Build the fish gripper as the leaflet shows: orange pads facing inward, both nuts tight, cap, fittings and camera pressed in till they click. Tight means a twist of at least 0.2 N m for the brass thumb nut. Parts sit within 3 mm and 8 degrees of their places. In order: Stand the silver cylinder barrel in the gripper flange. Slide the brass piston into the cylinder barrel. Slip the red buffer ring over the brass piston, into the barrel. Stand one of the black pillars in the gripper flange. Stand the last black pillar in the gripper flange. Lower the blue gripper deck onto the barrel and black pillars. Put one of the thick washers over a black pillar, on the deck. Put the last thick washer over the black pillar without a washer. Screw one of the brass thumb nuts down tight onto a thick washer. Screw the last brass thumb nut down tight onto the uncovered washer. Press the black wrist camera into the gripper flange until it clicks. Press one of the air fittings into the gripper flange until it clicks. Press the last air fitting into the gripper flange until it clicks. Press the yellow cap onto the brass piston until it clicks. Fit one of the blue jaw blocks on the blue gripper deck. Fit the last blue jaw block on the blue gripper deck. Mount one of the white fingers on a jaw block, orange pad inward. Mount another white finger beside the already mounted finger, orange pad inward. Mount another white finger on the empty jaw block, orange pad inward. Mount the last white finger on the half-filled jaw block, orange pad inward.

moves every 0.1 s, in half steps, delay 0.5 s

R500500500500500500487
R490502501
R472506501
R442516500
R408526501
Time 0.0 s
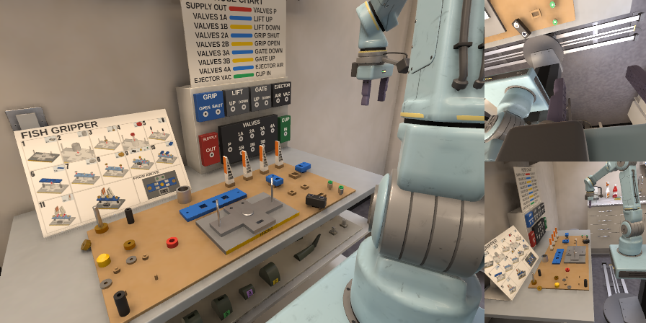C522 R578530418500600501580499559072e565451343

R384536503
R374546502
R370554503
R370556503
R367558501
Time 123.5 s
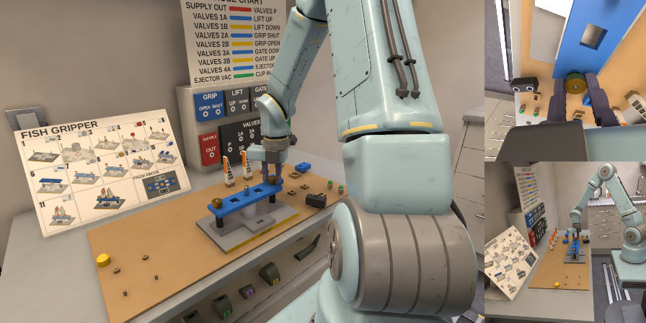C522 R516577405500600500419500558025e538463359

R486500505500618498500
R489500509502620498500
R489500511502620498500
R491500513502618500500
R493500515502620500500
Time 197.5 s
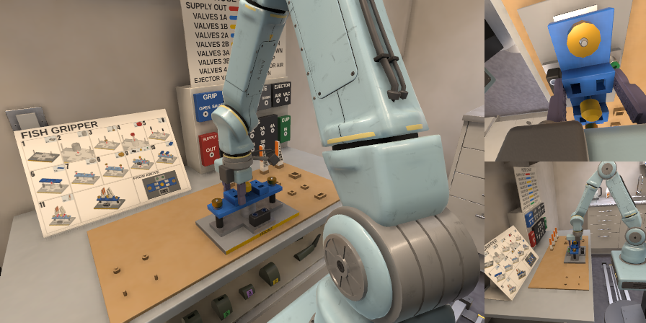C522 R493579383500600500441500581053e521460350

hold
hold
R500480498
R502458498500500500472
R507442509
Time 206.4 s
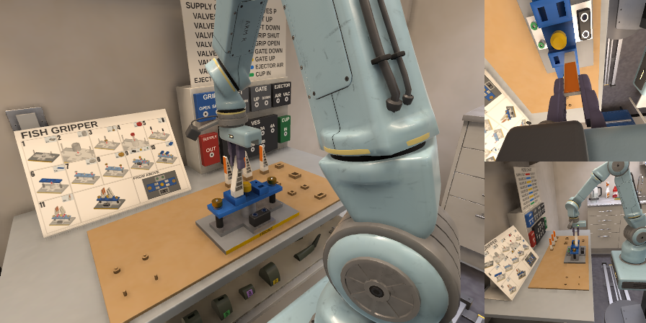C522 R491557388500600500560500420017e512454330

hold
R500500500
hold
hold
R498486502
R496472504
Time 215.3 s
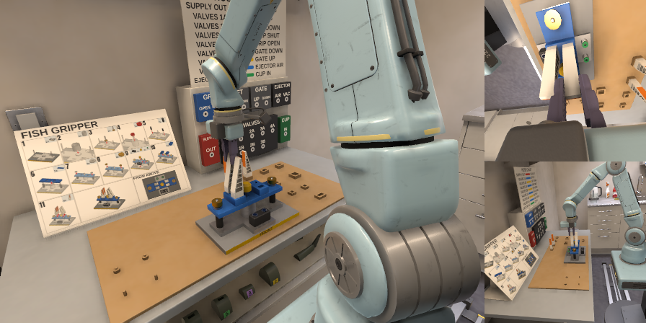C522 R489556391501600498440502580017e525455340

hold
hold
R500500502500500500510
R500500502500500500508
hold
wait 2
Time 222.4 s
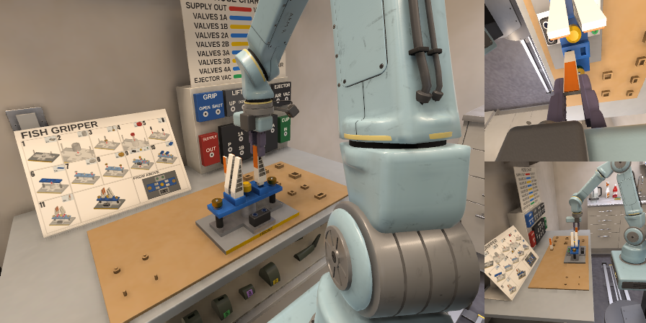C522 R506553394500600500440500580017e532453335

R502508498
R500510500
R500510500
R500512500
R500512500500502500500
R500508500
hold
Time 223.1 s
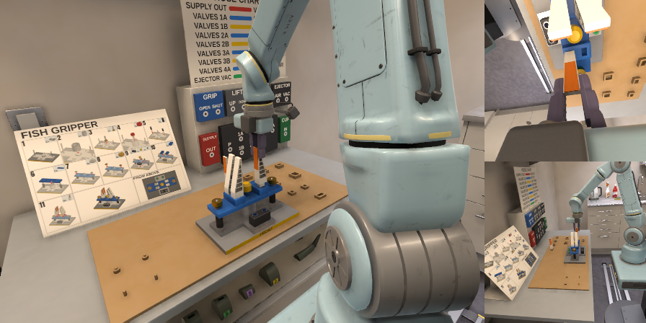C522 R506555394500600500441500580017e532453336

hold
R500502500500500500510
R500502500500500500508
hold
hold
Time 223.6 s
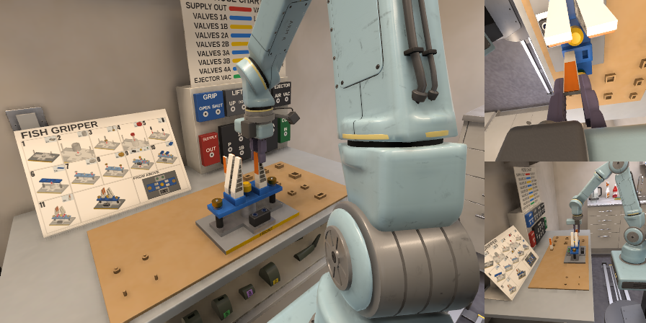C522 R506557394500600500441500581017e531454338

hold
hold
R500486498
R502472496
R502462498
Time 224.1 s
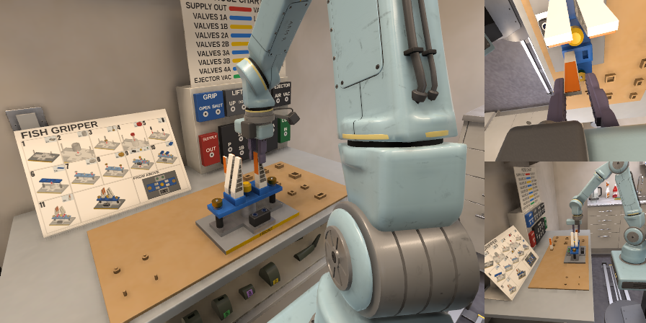C522 R506557394500600500441500581025e531454338

R500460502500500500508
R494474517
R483490536
R470504563
R458510583
R451522597500498500500
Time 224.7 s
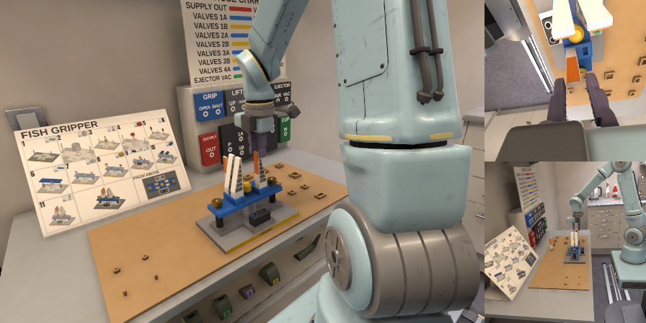C522 R506551394500600501441499581025e532452333

R448536606
R448548606
R448556602500500500500
R453554593
R461546578
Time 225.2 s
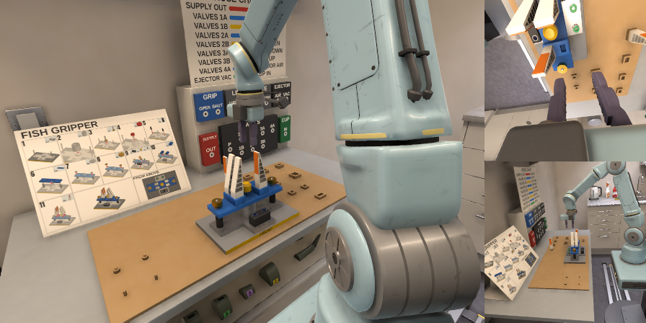C522 R499550409500600500441500581033e528459350

R475532551
R487518527502498500500
R495508511
R498502504
hold
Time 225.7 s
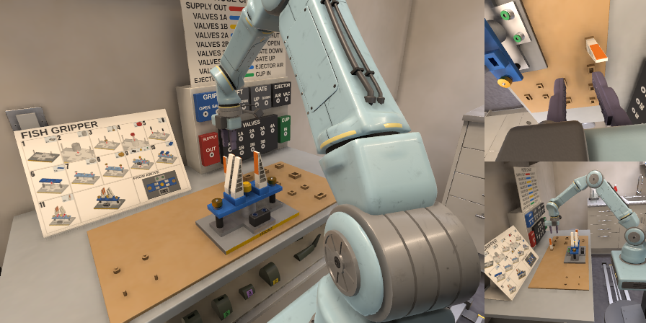C522 R485563436500600499441501580033e519477375

hold
R498510500
R498522500500502500500
R500540500
R500548500
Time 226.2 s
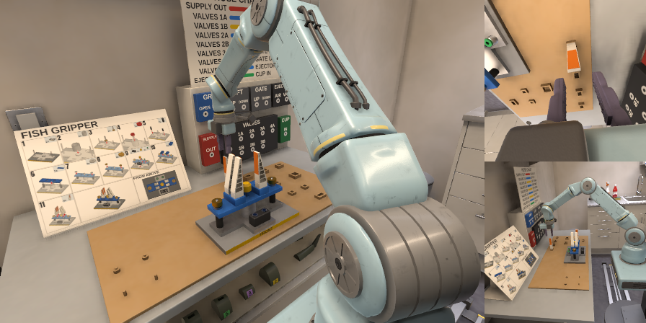C522 R482566442500600500440500580033e518481378

R498538502
R498522504
R498508504
hold
hold
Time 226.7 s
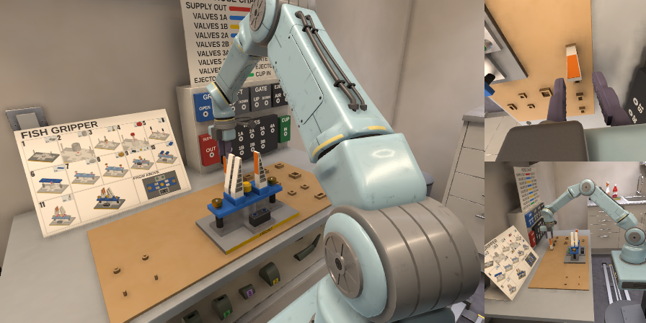C522 R482574442500600500441500580033e517484380

hold
R500500500500500500479
hold
hold
hold
hold
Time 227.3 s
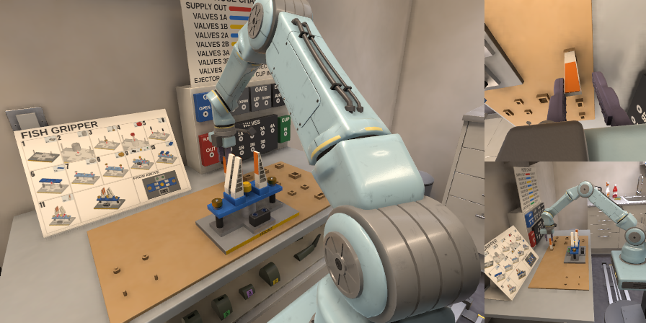C522 R481577443500600500441500580033e516486382

hold
hold
R500500500500500500490
hold
hold
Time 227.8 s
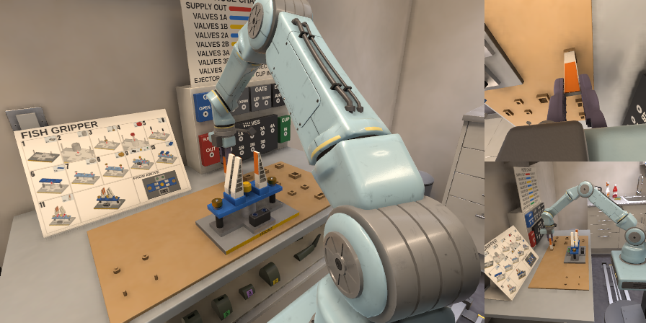C522 R481577443500600500441500580017e516486382

R500492500
R500474500
R505448491
R512420477
R521404452
R533402424498500498500
R543422405
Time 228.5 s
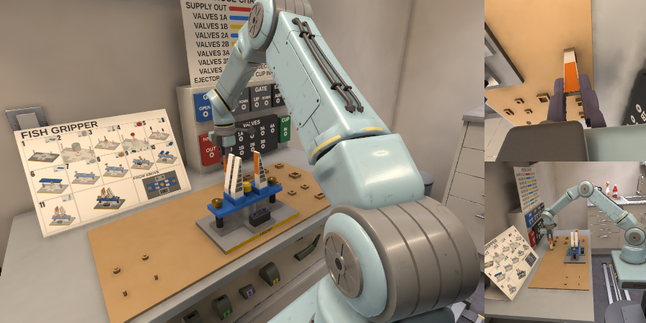C522 R481574443500600500441500580017e517484381

R548450395
R550476393496500500500
R546492397
R538500416
R528502439498500498500
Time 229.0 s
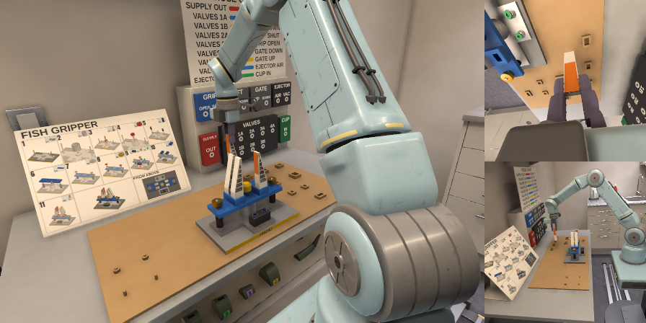C522 R489551427501600500440500580017e523467362

R517508464
R507518487
R502518498
R500514500
R500508500
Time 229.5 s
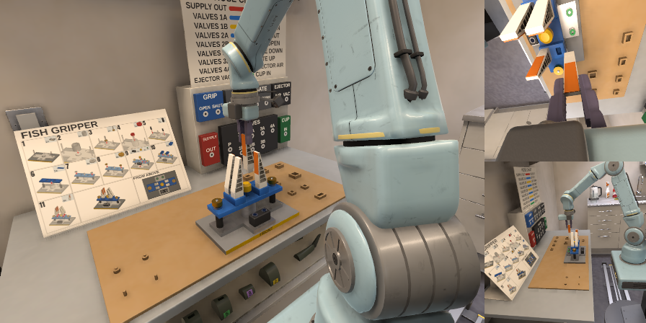C522 R500549402501600499440502580017e530455341

R500504500
hold
hold
R500500500
R502504498
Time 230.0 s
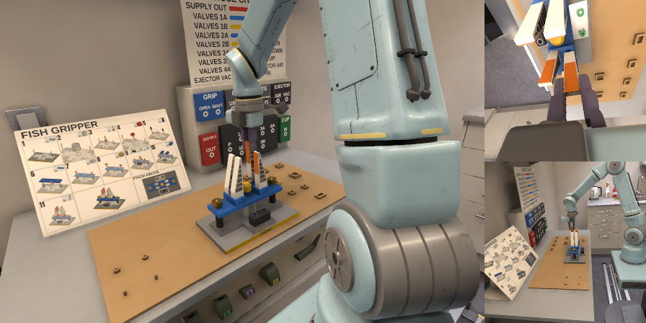C522 R501552401501600498440502580017e530455342

R502506496
R502508498
R500510500
R500512500
R500512498
R500510498
R500510500
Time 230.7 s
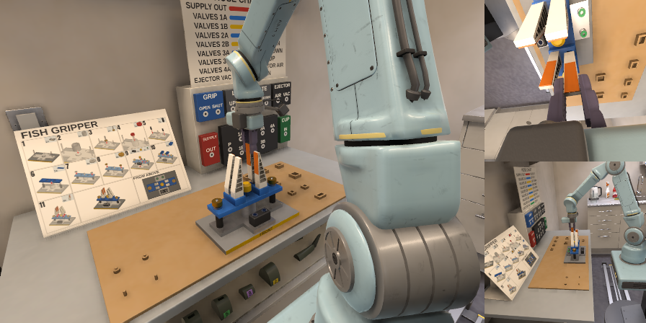C522 R501554400501600498440502580017e530455342

hold
hold
R500500500
hold
R500500500500500500510
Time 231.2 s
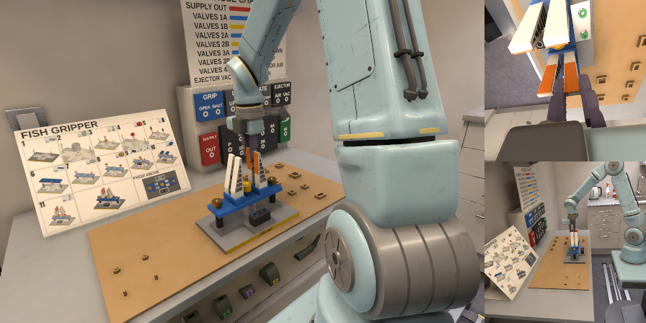C522 R501557400501600498440502580017e529456344

R500500500500500500508
hold
hold
hold
hold
R500486500
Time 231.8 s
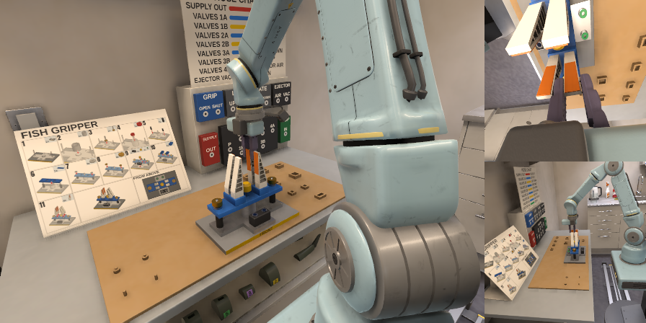C522 R501557400501600498440502580023e529456344

R500468500500500500540
R500446500500500500540
R502426500500500500540
R507412491500500500532
R511412485
R512428483
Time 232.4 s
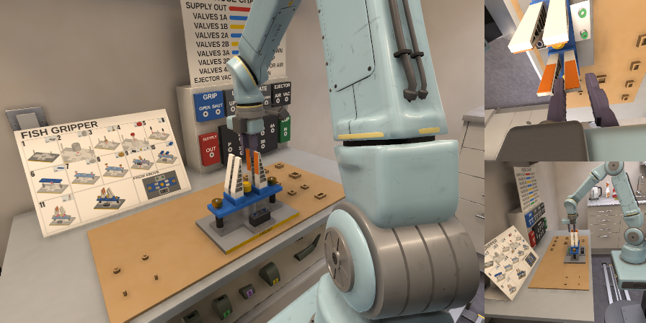C522 R501554400501600498440502580029e530455342

R513452485
R507478491
hold
hold
hold
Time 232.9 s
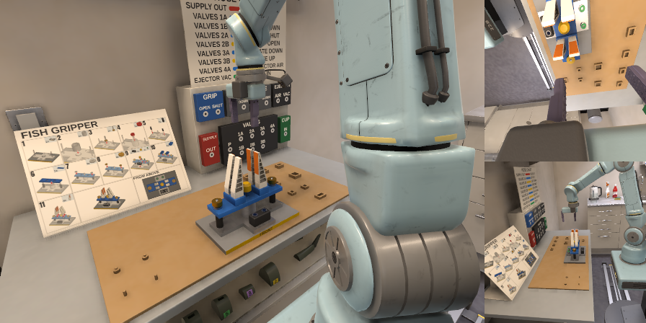C522 R503534398501600499440502580072e531452331

hold
R500500500
hold
hold
hold
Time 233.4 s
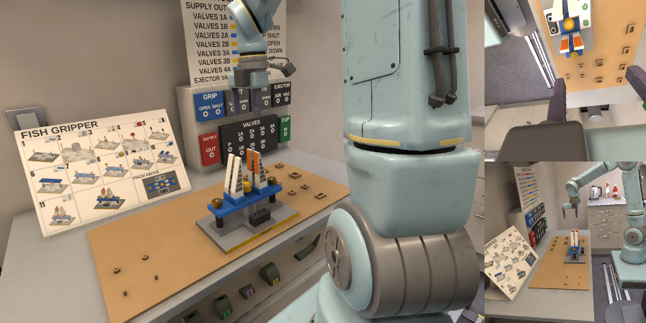C522 R504529396501600498440502580072e532451327

hold
hold
hold
hold
hold
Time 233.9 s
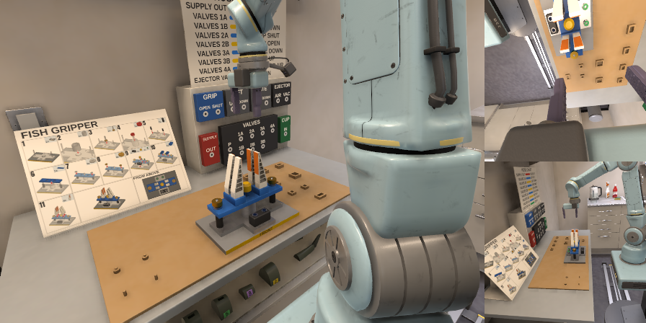C522 R504529396502600498440502580072e532451327

done
